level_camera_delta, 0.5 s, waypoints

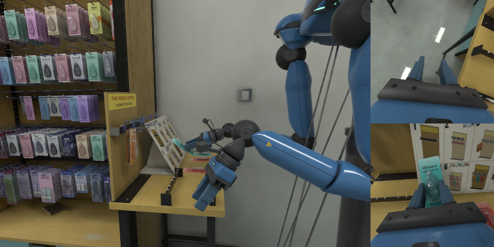R 11 266 1028, -91 37 17, 13 -13 98, 36. L 34 292 524, -57 82 -5, -9 0 100, 40. Base. Camera 410, 0 14 99, 100 2 0

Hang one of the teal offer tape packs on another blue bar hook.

R415438338498490569464 B500500500
